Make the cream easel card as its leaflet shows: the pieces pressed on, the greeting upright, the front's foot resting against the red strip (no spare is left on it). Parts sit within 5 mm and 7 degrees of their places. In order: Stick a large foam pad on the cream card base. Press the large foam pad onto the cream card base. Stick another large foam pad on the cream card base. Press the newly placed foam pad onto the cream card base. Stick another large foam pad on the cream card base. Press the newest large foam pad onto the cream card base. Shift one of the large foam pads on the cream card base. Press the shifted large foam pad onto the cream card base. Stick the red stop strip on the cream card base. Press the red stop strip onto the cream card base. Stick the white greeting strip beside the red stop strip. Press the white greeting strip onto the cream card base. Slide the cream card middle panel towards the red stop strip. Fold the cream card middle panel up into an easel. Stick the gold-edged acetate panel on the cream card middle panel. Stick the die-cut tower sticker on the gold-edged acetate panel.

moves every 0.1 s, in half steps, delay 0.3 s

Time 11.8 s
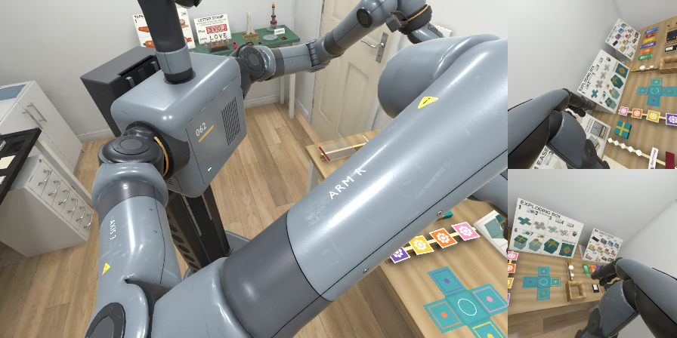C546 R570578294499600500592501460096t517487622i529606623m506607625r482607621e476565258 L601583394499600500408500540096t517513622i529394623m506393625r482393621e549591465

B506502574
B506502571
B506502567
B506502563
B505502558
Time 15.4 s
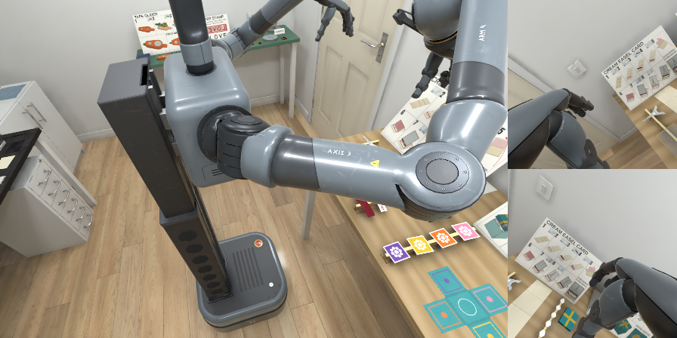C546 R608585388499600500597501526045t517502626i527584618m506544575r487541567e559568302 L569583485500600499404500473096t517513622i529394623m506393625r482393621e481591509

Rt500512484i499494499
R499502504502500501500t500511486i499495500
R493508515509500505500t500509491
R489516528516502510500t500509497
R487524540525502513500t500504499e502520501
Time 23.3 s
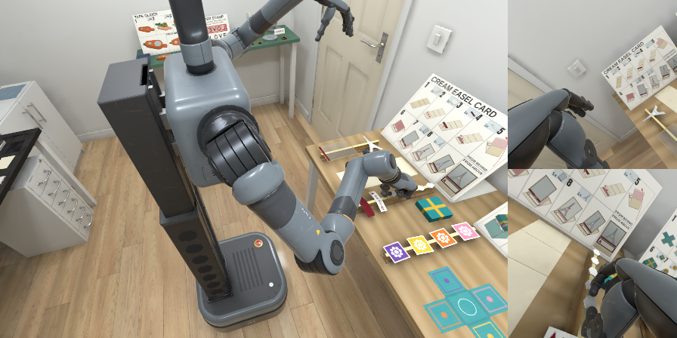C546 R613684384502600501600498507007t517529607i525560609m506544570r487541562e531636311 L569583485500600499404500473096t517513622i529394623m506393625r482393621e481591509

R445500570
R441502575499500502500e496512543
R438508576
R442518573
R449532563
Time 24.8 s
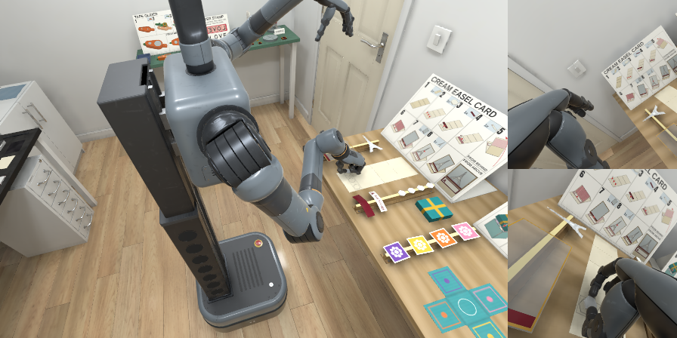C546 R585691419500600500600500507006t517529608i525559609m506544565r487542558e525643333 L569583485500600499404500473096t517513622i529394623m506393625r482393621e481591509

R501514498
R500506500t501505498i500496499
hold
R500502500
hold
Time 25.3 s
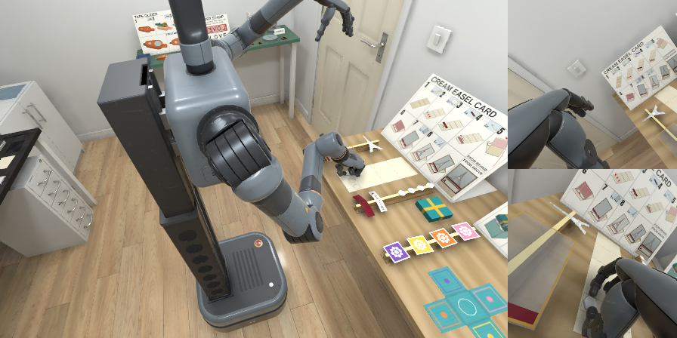C546 R585694419501600500600499508006t517529607i525559609m506544565r487542558e525643333 L569583485500600499404500473096t517513622i529394623m506393625r482393621e481591509

Rt500504499i500497499
Rt500501500i500499500
Rt500499500i500501500
Rt500498500i500502500
Rt500497500i500503500
Rt500497500i500503500
Rt500494501i501508500m500500502r500500501
Rt500494501i501509500m500499505r500499504
Rt501494501i501508500m500500506r500499505
Ri500502500m500500506r500499505
Rt500500501i500499500m500500505r500499505
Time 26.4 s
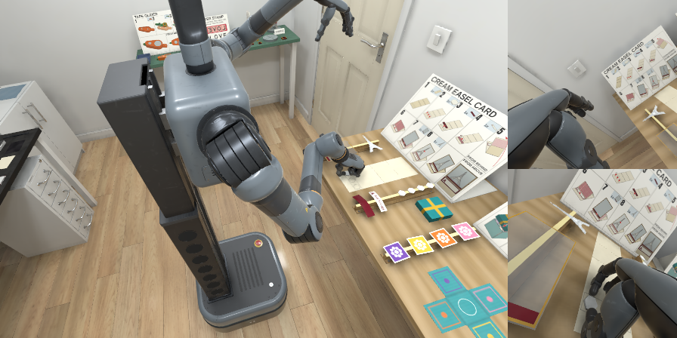C546 R585694419500600500600500508011t517526607i525563609m506544566r487542559e525643333 L569583485500600499404500473096t517513622i529394623m506393625r482393621e481591509

Rt500502500
Rt500504499i500497499m500500499r500500499
R498494499t500504499i500497499m500500497r500500497e506498496
R494488498t500504499i500497499
R481490494m500500497r500500497
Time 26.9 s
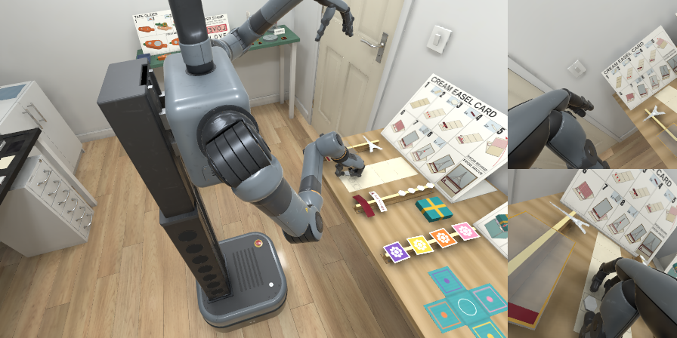C546 R585694419500600500600500508017t517522608i526569609m506544574r487540566e525643333 L569582485500600499404500473096t517513622i529394623m506393625r482393621e481591509

R472500490t500499501i500502501m500500503r500500503
R477508492m500500504
R489514496
hold
R498508499499500502500
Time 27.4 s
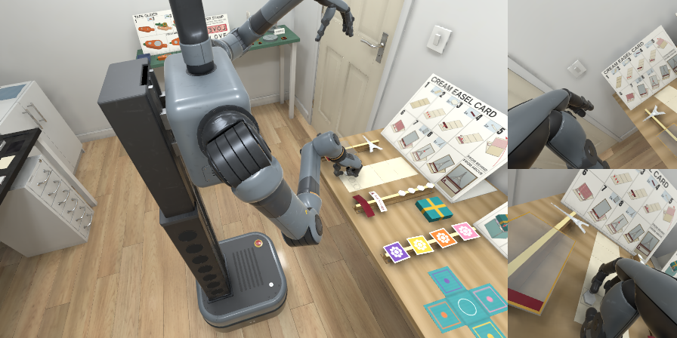C546 R581693418500600500600500508011t518527607i526566608m506544571r487540563e524644331 L569583485500600499404500473096t517513622i529394623m506393625r482393621e481591509

hold
Ri500500502
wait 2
R509494492
R520478484
R537462470
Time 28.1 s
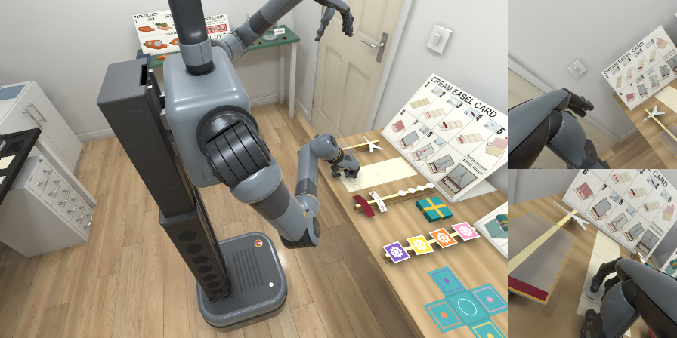C546 R580694417501600500600499508014t517525608i526567608m506544575r487540566e523644331 L569582485500600499404500473096t517513622i529394623m506393625r482393621e481591509

R551456460
R565460452i500500499e529480472
R573468446e532478468
R576474443e529478470
R577478441
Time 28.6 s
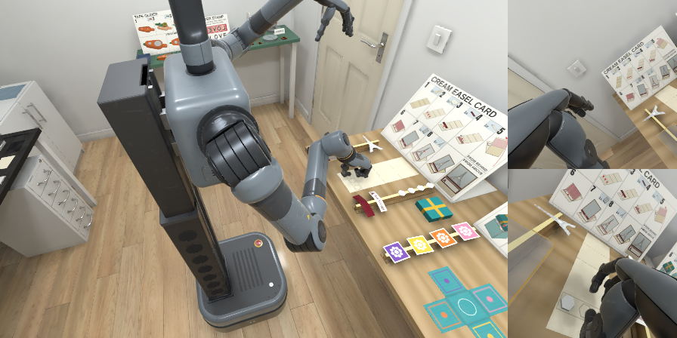C546 R589686411500600500600500508014t517525608i526568610m506544575r487540566e525643327 L569582485500600499404500473096t517513622i529394623m506393625r482393621e481591509

R579488442
R577498441
R568504447
R560504455
R545504467
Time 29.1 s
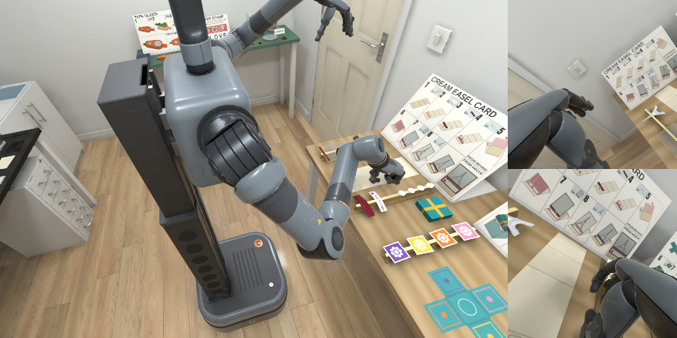C546 R610681395500600500600500508014t517525608i526568609m506544575r487540566e533637319 L569582485500600499404500473096t517513622i529394623m506393625r482393621e481591509

R531500477
R515500488
hold
hold
hold
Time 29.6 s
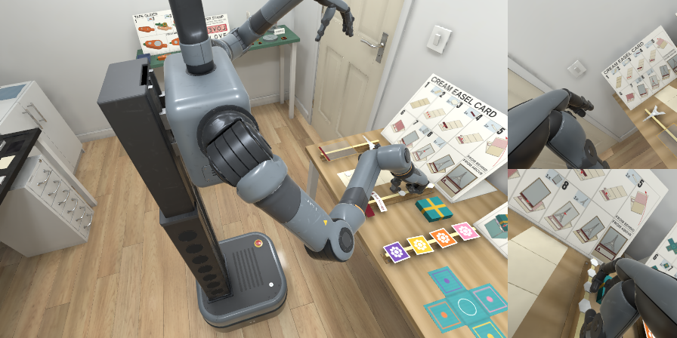C546 R623682386500600500600500508014t517525608i526568609m506544575r487540566e537633317 L569583485500600499404500473096t517513622i529394623m506393625r482393621e481591509

R500510500
R500520500501502498500
R500524500
R498524499501500498500
R498520499
R500514500501500498500
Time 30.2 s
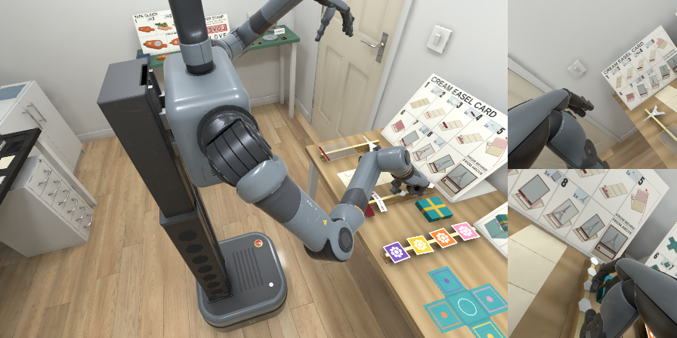C546 R623684386501600500600499508014t517525608i526568609m506544575r487540566e536634317 L569583485500600499404500473096t517513622i529394623m506393625r482393621e481591509

hold
Ri500500501
R500508500i500500501
Rt500501500
Rt500503500i500498501
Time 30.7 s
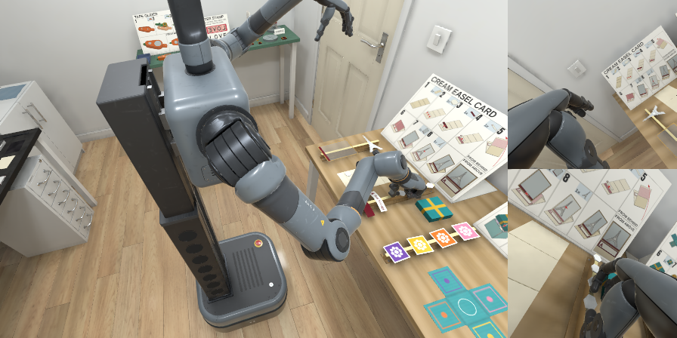C546 R623687386502600501600498507014t517525607i526567608m506544575r487540566e535635318 L569582485500600499404500473096t517513622i529394623m506393625r482393621e481591509

Rt500505500i500496500
hold
Ri500496500
Ri500496501
Rt500502501i500496501
Rt500500501i500501500
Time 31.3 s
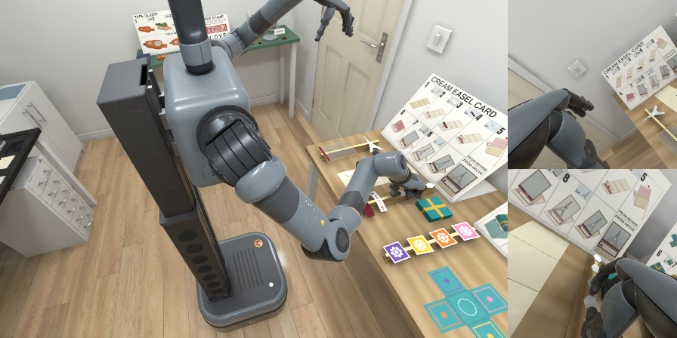C546 R623688386502600501600498507008t517529607i525563608m506544575r487540566e535635318 L569582485500600499404500473096t517513622i529394623m506393625r482393621e481591509

Rt500500499i500499499m500500499
Rt501502499i500497498m500500497r500500497
R501500498
R498492499m500500497r500500497e504494493
R497478501t500503500m500500497r500500497
R492468504i500496499m500500497r500500497
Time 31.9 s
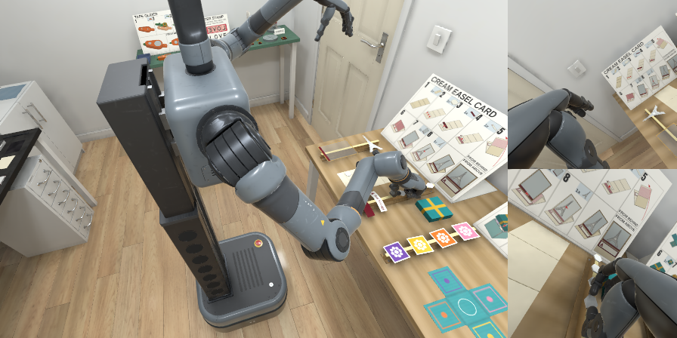C546 R623688386502600501600498507007t517529607i525561608m506544573r487540565e535635318 L569582485500600499404500473096t517513622i529394623m506393625r482393621e481591509

R478470514t500504499m500500497
R465478524m500500497r500501497
R450488536499500502500m500500497
R440498541t501504498i500496498m500500497
R432500547m500501498r500501499
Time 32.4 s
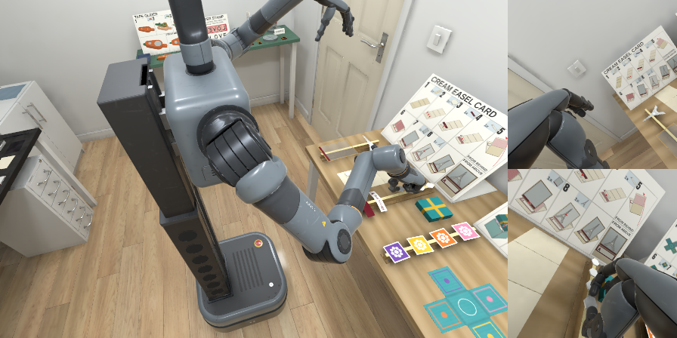C546 R620682388502600501600498507006t517530608i525560609m506544569r487540561e536634316 L569582485500600499404500473096t517513622i529394623m506393625r482393621e481591509

R425502553499498502500
R423510554e482516521
R425520553499500502500e482516521
R437532544499500502500
R451540534
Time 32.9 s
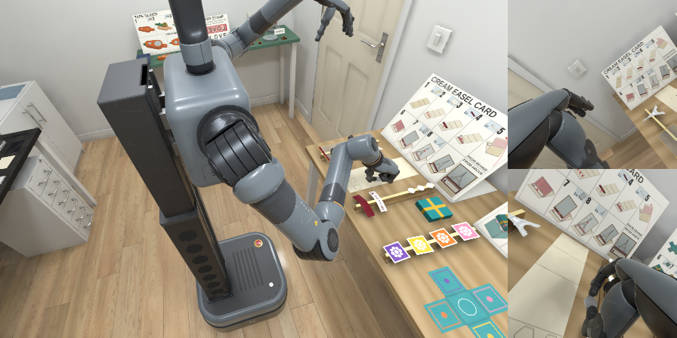C546 R602681400501600500600499508006t517530607i525560609m506545565r487542558e530639320 L569583485500600499404500473096t517513622i529394623m506393625r482393621e481591509

R465536524
R475526517
R487514508
hold
hold
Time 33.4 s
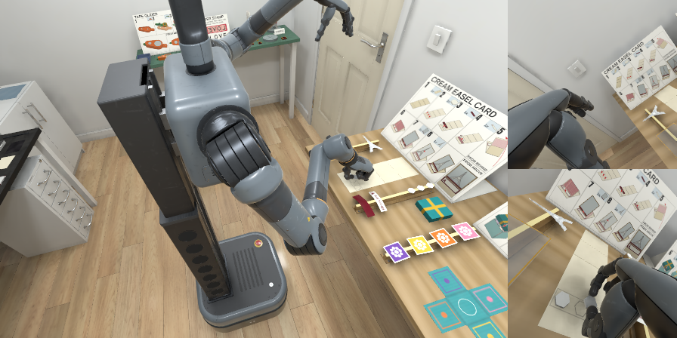C546 R588689409500600500600500508006t517530607i525560609m506545565r487542558e525643325 L569583485500600499404500473096t517513622i529394623m506393625r482393621e481591509

hold
R505506497
R509514497
R509516497
R507512498
hold
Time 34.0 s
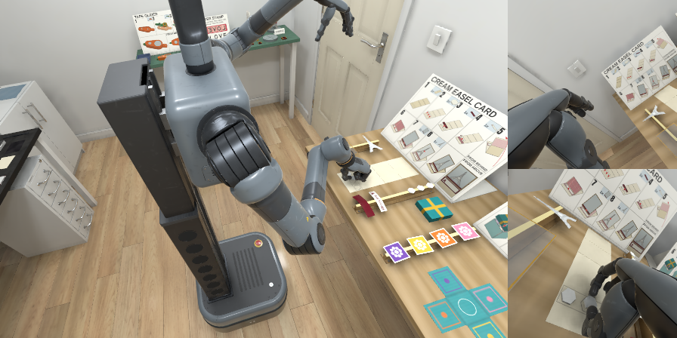C546 R587692410500600500600500508006t517530607i525560609m506545565r487542558e525643326 L569583485500600499404500473096t517513622i529394623m506393625r482393621e481591509

hold
hold
R500502500
hold
R500502500
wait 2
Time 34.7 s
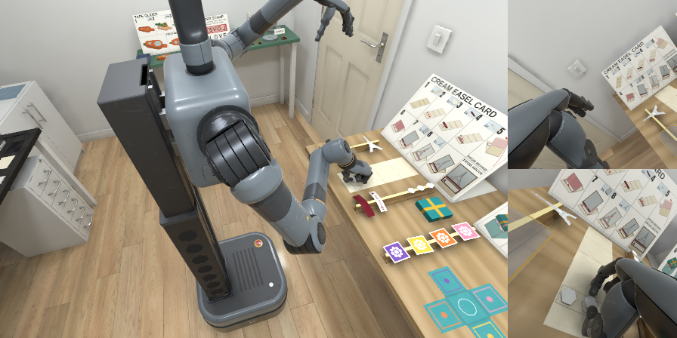C546 R589694410500600500600500508006t517530607i525560609m506545565r487542558e525643326 L569583485500600499404500473096t517513622i529394623m506393625r482393621e481591509

hold
R498502499
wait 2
R500502500t500503499i500497499
Rt500501500i500499500
Rt500499500i500501500
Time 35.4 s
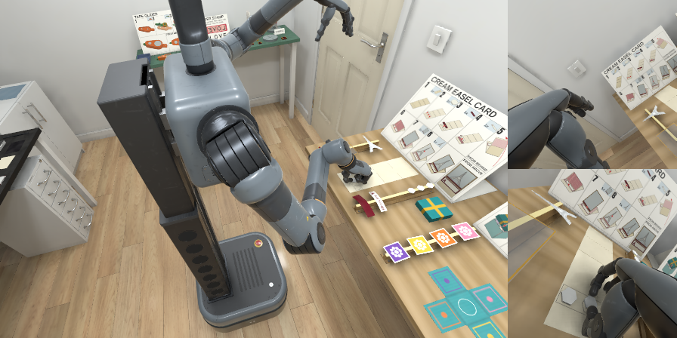C546 R589694410500600500600500508006t517530607i525560609m506545565r487542558e525643326 L569583485500600499404500473096t517513622i529394623m506393625r482393621e481591509

Rt500498500i500502500
Rt500497500i500503500
Rt500497500i500503500
Rt500494501i501507501m500500502r500500501
Ri501507501m500499505r500499504
Ri501507501m500499507r500499505
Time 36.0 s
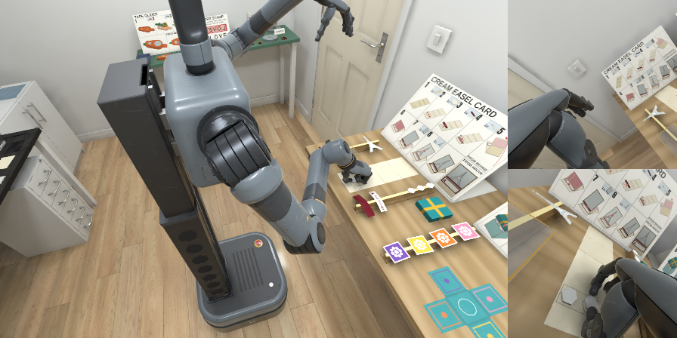C546 R589694410500600500600500508009t517528607i525562608m506545565r487542558e525643326 L569583485500600499404500473096t517513622i529394623m506393625r482393621e481591509

Rm500499507r500499506
Ri500503500r500499505
Rt500501500i500499500m500500503
R501500498t500503499i499496499m500500499r500501500
R497494497t500504499i499495499m500500497r500500497
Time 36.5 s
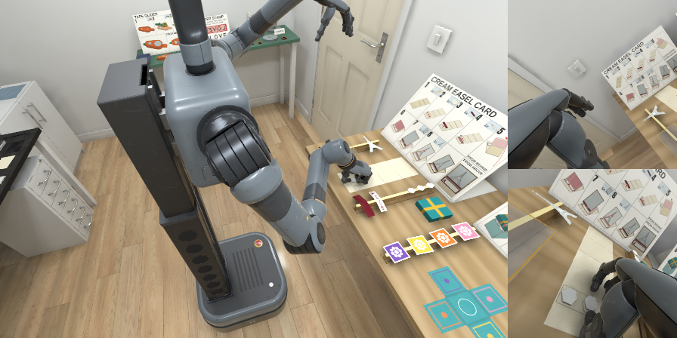C546 R589694410500600500600500508017t517523607i526570609m506543573r487541564e525643326 L569583485500600499404500473096t517513622i529394623m506393625r482393621e481591509

R491486497
R479490495t500499501i500501501m500500502r500499502
R468498494i500502501r500500503
R473510493t500498501
R487514496
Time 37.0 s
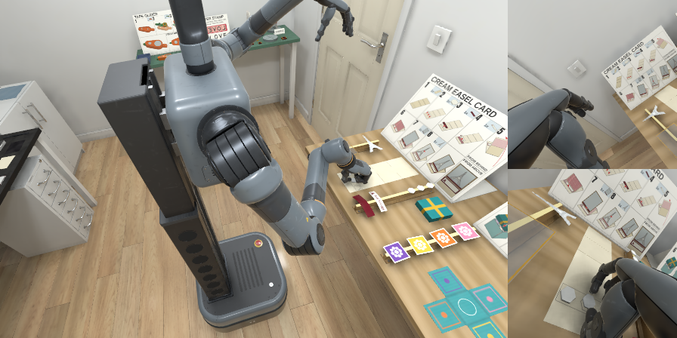C546 R587693409500600500600500508011t517527607i526565608m506543571r487540563e524643325 L569583485500600499404500473096t517513622i529394623m506393625r482393621e481591509

R496512499
hold
hold
R508494494t500501500
R523478489e518490491
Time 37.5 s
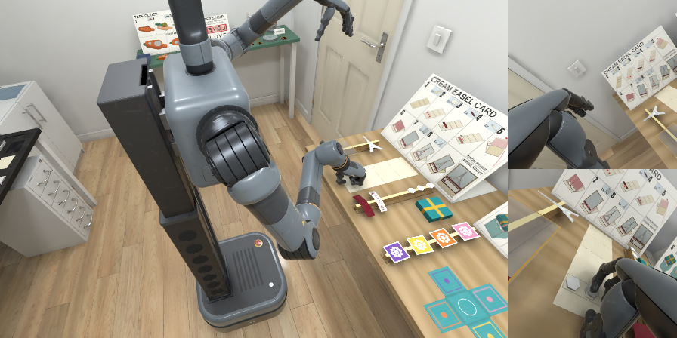C546 R583694408501600500600499508014t517525608i526567608m506543575r487540567e521644323 L569582485500600499404500473096t517513622i529394623m506393625r482393621e481591509

R544462481
R561456476
R573460470
R583466467
R588474464
R588478464
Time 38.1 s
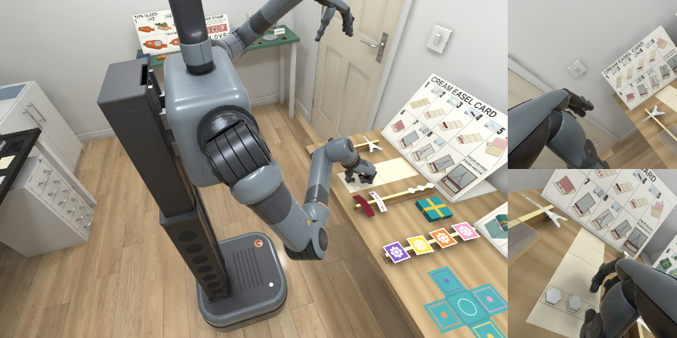C546 R591687404500600500600500508014t517526608i526568609m506543575r487540567e526642321 L569583485500600499404500473096t517513622i529394623m506393625r482393621e481591509

R589488462e539472498
R589498462e538470500
R581502466e534474505
R569504470
R551504479
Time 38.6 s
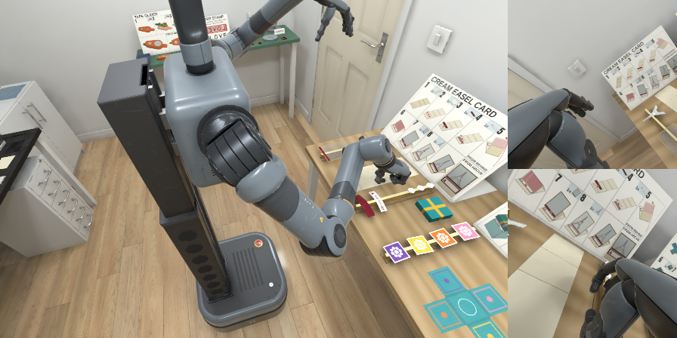C546 R612681396500600500600500508013t517526608i526568609m506543575r487540567e536635321 L569583485500600499404500473096t517513622i529394623m506393625r482393621e481591509

R534502486
R517500493
hold
hold
hold
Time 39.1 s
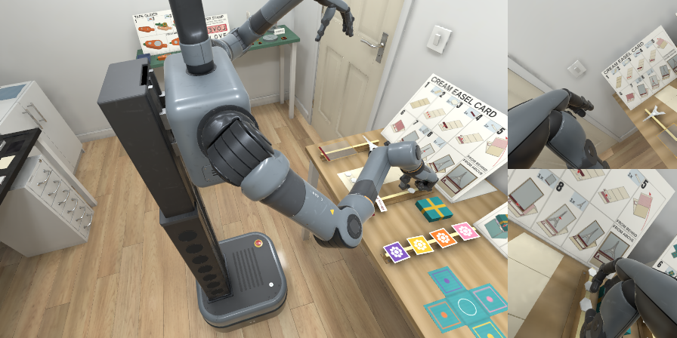C546 R631682389500600500600500508013t517526608i526568609m506543575r487540567e542630323 L569583485500600499404500473096t517513622i529394623m506393625r482393621e481591509

R498510499
R498520499501502498500
R498524499
R498524499
R500520500501500498500
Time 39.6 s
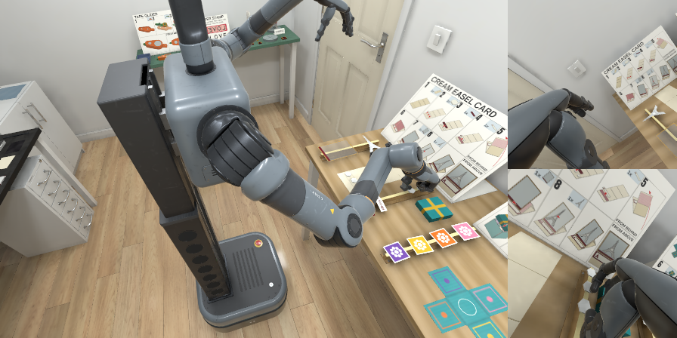C546 R632683388500600500600500508013t517526608i526568609m506543575r487540567e542630323 L569583485500600499404500473096t517513622i529394623m506393625r482393621e481591509

R500514500
hold
hold
Rt500499500
hold
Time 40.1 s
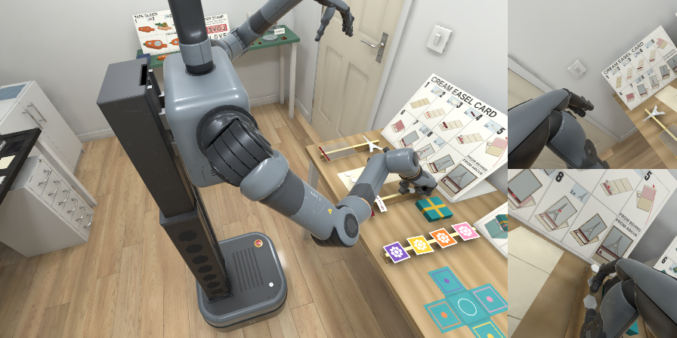C546 R632687388502600501600498507013t517526608i526567609m506543575r487540567e541631324 L569582485500600499404500473096t517513622i529394623m506393625r482393621e481591509

Rt500502500i500498501
Rt500504500i500496500
hold
Rt500503500i500495500
Ri500496500
Rt500502501i500496501
Rt500502500i500501500
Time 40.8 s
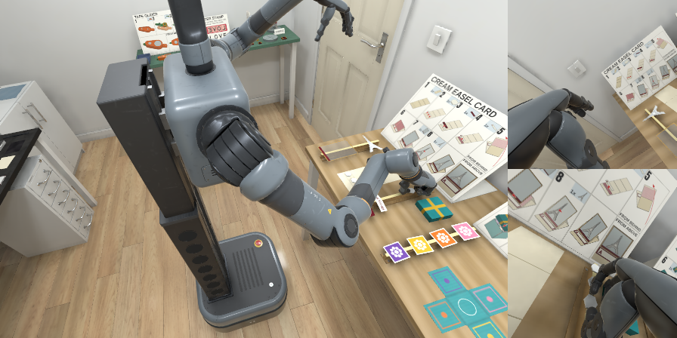C546 R632688388502600501600498507009t517529607i525564608m506543575r487540567e541631324 L569582485500600499404500473096t517513622i529394623m506393625r482393621e481591509

Rt500499500i500499500
Rt501501499i500497498m500500498r500500498
Rm500500497r500500497
Rt501502500i500496499
R498500499t500503500m500500497r500500497
R498492499m500500497r500500497
R496478501i500496498m500500497
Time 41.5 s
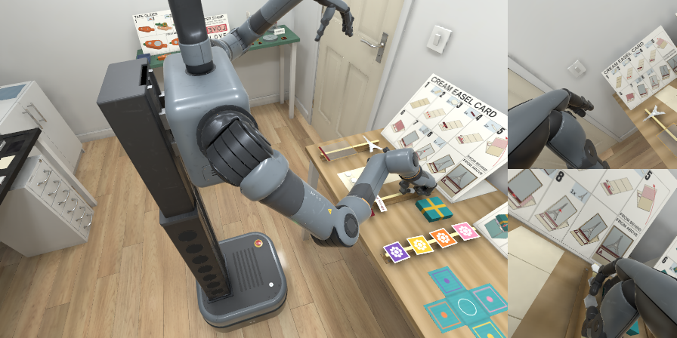C546 R632688388502600501600498507007t517529607i525562608m506544573r487540565e541631324 L569582485500600499404500473096t517513622i529394623m506393625r482393621e481591509

R491468501t501503499i500495498m500500497r500500497
R475470506m500500497
R458478513m500500497r500501498
R441490518r500501498
R430498521e475516485
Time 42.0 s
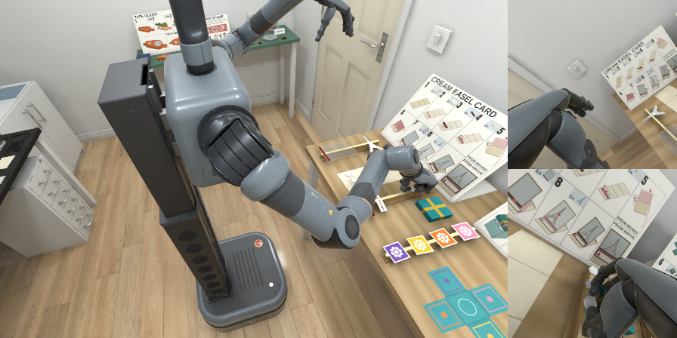C546 R631684388502600501600498507006t517530608i525561609m506544569r487540561e541631323 L569583485500600499404500473096t517513622i529394623m506393625r482393621e481591509

R420500526499498502500e473518485
R413502528499498504500
R408510528
R412518530
R424532525
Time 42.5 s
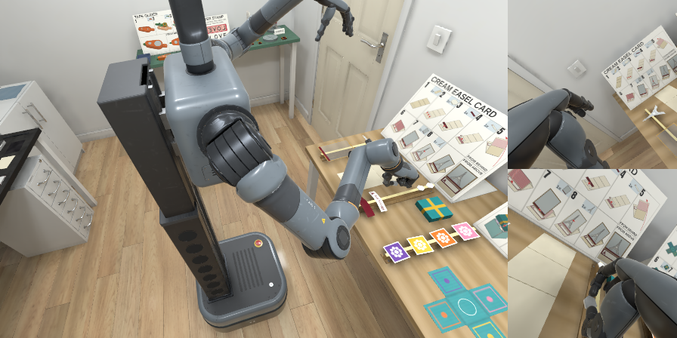C546 R615681393502600501600498508006t517530608i525560609m506544566r487541558e535635318 L569583485500600499404500473096t517513622i529394623m506393625r482393621e481591509

R440540520
R458536511
R474526508t500504498i500497499m500501499r500501500
R485514506
R495506503499498502500
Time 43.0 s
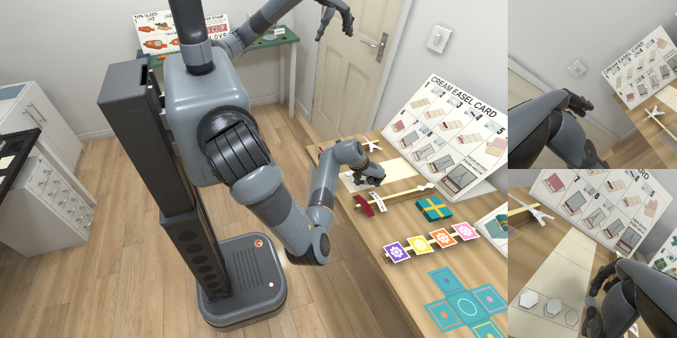C546 R593687400501600500600499508006t518530608i525560609m506544566r487541558e525642318 L569582485500600499404500473096t517513622i529394623m506393625r482393621e481591509

R500500500
R501498498500500500500
hold
R500502500
R502510501e505496497
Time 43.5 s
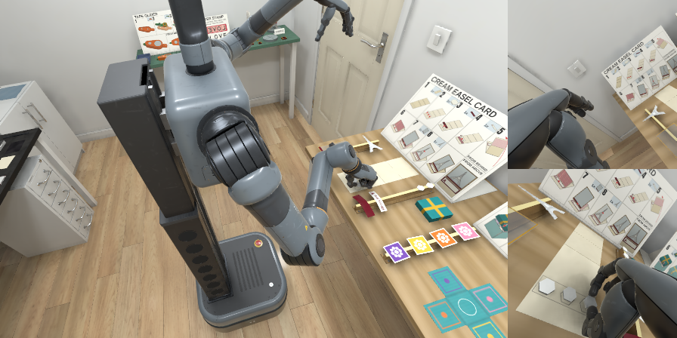C546 R589691401500600500600500509006t517530607i525560609m506545565r487542558e523643319 L569583485500600499404500473096t517513622i529394623m506393625r482393621e481591509

R503518499
R503520497
R501516498
R500508500
hold
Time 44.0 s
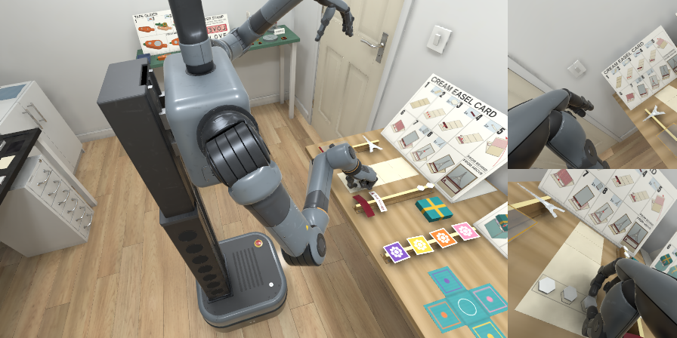C546 R590692401500600500600500508006t517530607i525560609m506545565r487542558e523642318 L569583485500600499404500473096t517513622i529394623m506393625r482393621e481591509

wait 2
Rt500502499i500498499
Rt500500501i500500501
Rt500499500i500501500
Rt500498500i500502500
Rt500497500i500503500
Rt500496500i500504500
Rt500494502i501508501m500499504r500499503
Rt500494501i501509501m500500506r500499505
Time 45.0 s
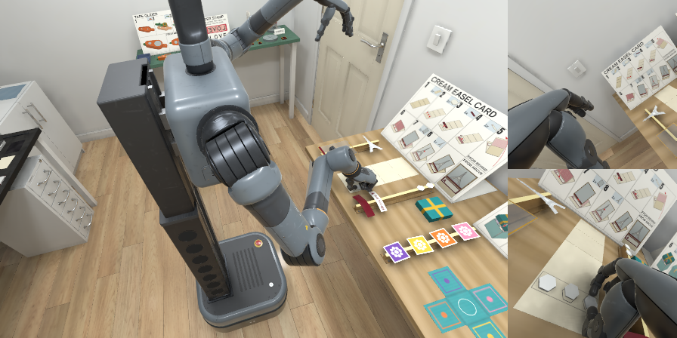C546 R590694401500600500600500508006t517530607i525560609m506545565r487542558e523643318 L569583485500600499404500473096t517513622i529394623m506393625r482393621e481591509

Ri501508501m500500506r500498506
Rt500496501m500500506r500499505
Rt500500501i500501501m500500505r500499504
Rt501501500i500498500m500500503
R498498499t501504499i500495499m500500498r500500498
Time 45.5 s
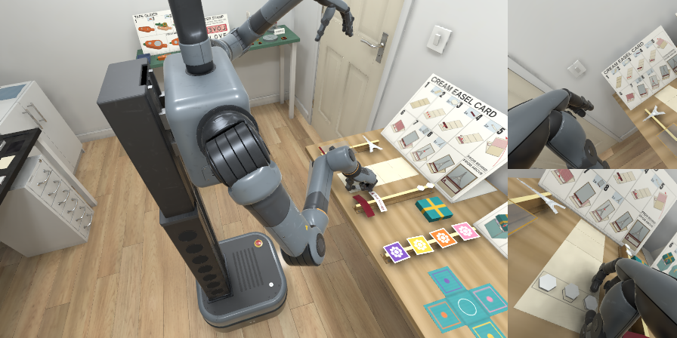C546 R590694401500600500600500508017t517523607i526569609m506544570r487541563e523643318 L569582485500600499404500473096t517513622i529394623m506393625r482393621e481591509

R496492499
R489488496i500496499m500500497r500500497
R475492494t500502500m500500497r500500497
R473502491t499499501i500502501m500500503r500500503
R483510494
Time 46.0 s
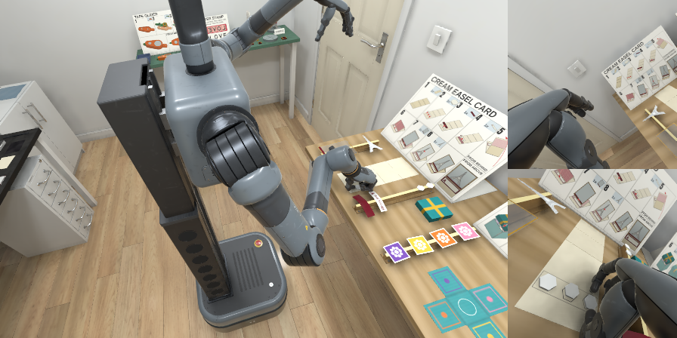C546 R590694400500600500600500508013t518525607i526566608m506544572r487540564e523643318 L569583485500600499404500473096t517513622i529394623m506393625r482393621e481591509

R494514498
hold
hold
Ri500502502
hold
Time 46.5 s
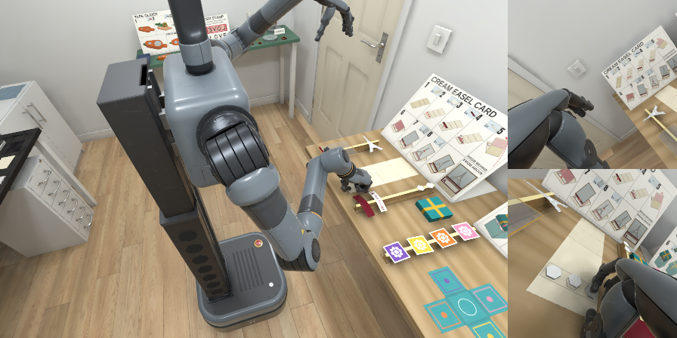C546 R585694399500600500600500508013t517526607i526567608m506544574r487540566e520643316 L569582485500600499404500473096t517513622i529394623m506393625r482393621e481591509

hold
R499492502i500503502
R502482507
R512482527501500498500
R516494546i500499500
R514504547501500498500
R511510535i500499499
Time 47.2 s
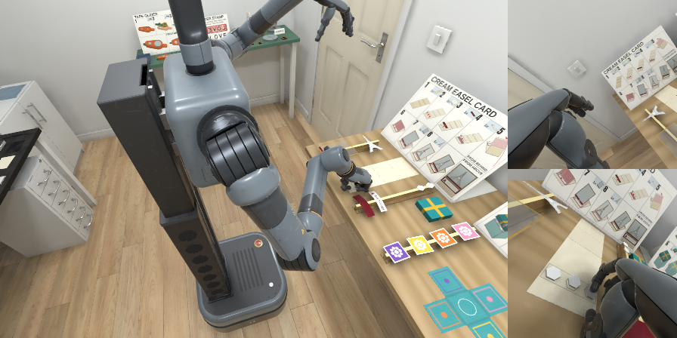C546 R585692400500600500600500508014t517525607i526569610m506544575r487540566e520643316 L569583485500600499404500473096t517513622i529394623m506393625r482393621e481591509

R508514520501500498500
R503514505e507498504
R500510500
hold
hold
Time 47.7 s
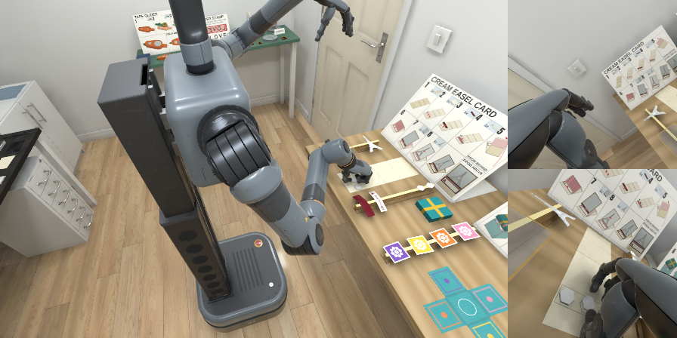C546 R588693409501600500600499508014t517525608i526568609m506544575r487540566e524643325 L569583485500600499404500473096t517513622i529394623m506393625r482393621e481591509

R501502498
Rt501502500i500498500
Rt500504500i499495500
hold
Ri500495500
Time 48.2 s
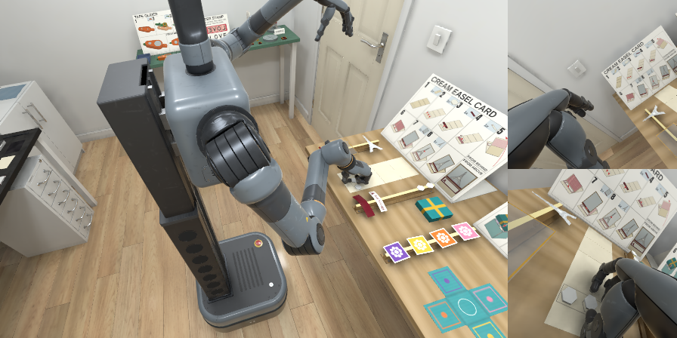C546 R589694409502600501600498508014t517525607i526568609m506544575r487540566e524643325 L569582485500600499404500473096t517513622i529394623m506393625r482393621e481591509

Ri499495500
Rt500502500
Rt500502501i500501500
Rt500499500i500499499
Rt501502499i500496498m500500498r500500498
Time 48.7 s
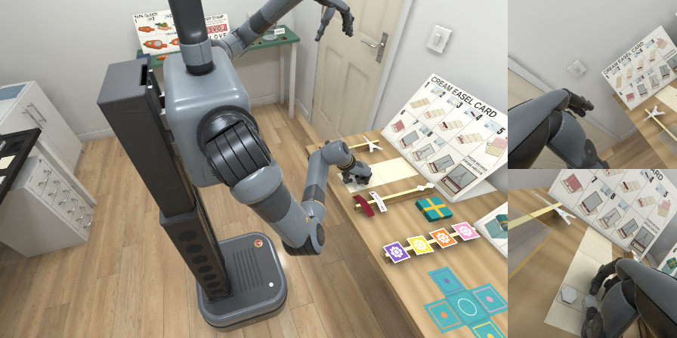C546 R589694409502600501600498508007t517529607i525562609m506544575r487540566e524643325 L569583485500600499404500473096t517513622i529394623m506393625r482393621e481591509

Rm500500497r500500497
R500502500
Rm500500497r500500497
Rm500500497r500500497
Rm500500497
Rm500500497r500500497
hold
Rm500500497r500501498
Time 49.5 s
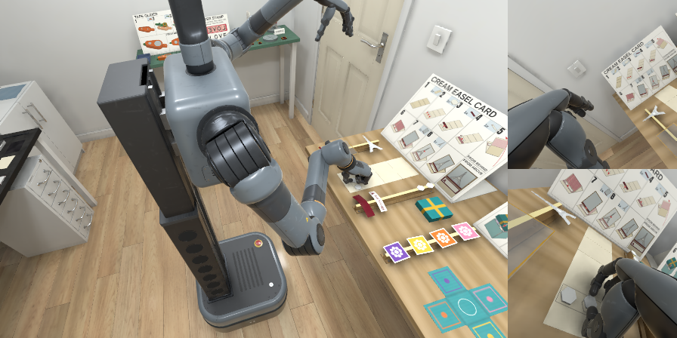C546 R589694409502600501600498508006t517529607i525561609m506544570r487540562e524643325 L569583485500600499404500473096t517513622i529394623m506393625r482393621e481591509

hold
Rm500500499r500501500
R500504500m500500502r500500501
Rr500500502
Rt500502500m500500503
Rr500500502
hold
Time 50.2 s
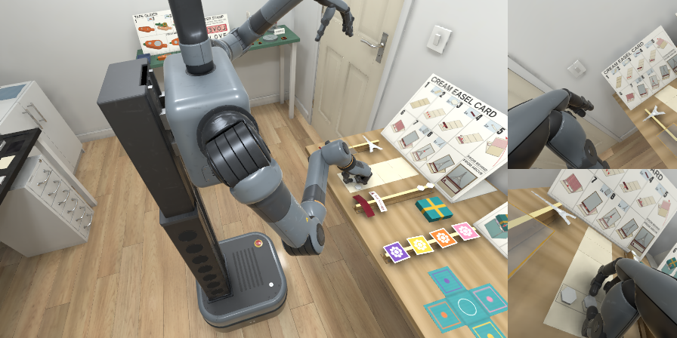C546 R589694409502600501600498508006t517530607i525561608m506544567r487541559e524643325 L569582485500600499404500473096t517513622i529394623m506393625r482393621e481591509

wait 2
R498506499
hold
R494506500
R492506499
R492506499t500503499i499495498m500500499r500500499
hold
Rt500504499i499494498m500500498r500500498
